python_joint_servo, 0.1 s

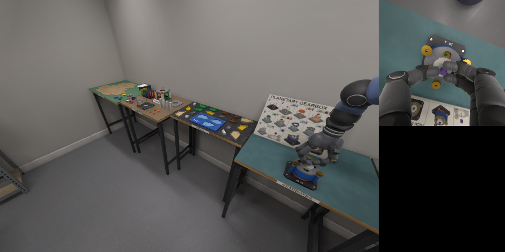R joints 1 123 -24 120 -54 18 62, 470 -676 98, 0 1 -100, 55 83 1, 5, tips 0 -15 158, 15 11 160, -15 14 160. Torso joints 579. Base. Camera 140 -25 614, 82 -15 -56, -18 -98 -1
arm.servo_j([0.020, 2.152, -0.421, 2.099, -0.948, 0.321, 1.081])
arm.gripper.move(0.005)
arm.move_thumb(0.000, -0.015, 0.158)
arm.move_index(0.015, 0.011, 0.160)
arm.move_middle(-0.015, 0.014, 0.160)
torso.move(0.579)
base.move(0.000, 0.000, 0.000)

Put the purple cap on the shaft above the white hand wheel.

arm.servo_j([0.009, 2.150, -0.414, 2.097, -0.950, 0.313, 1.083])
arm.gripper.move(0.003)
arm.move_thumb(0.000, -0.014, 0.158)
arm.move_middle(-0.015, 0.013, 0.160)
